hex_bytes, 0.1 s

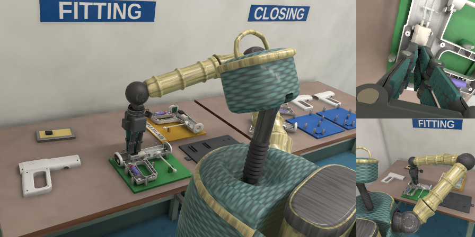R -86 727 1182, 1 100 0, 56 0 -83, 7. Camera 791, 5 44 90, 99 -12 0

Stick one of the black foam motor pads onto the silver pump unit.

8007FD81B800800800ECB
